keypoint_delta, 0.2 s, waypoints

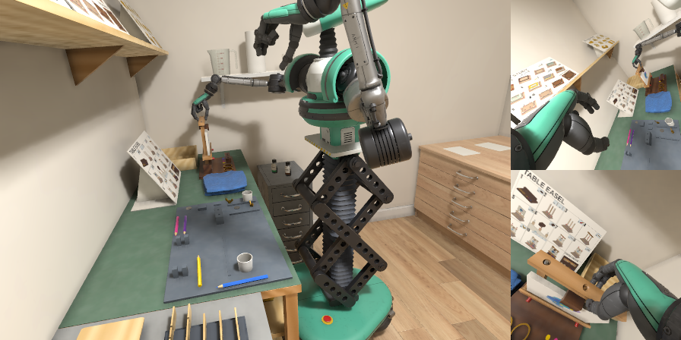R -316 261 1611, 0 100 -3, -99 -1 -16, 25, tips 15 26 124, 24 66 125, 6 66 125, -10 43 56, -22 42 51. L 42 -11 758, -37 87 33, 63 50 -59, 57, tips 15 -11 124, 23 -83 126, 6 -82 126, -10 -40 66, -21 -39 59. Base. Camera 1315, -3 34 94, 100 8 0

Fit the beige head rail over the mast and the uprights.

R500504499486501499515501504t502519494i499490497m500490497r500499500l501499501 L501501500502502497497497502t500499500i501500500r500500500l500500500 B500500500
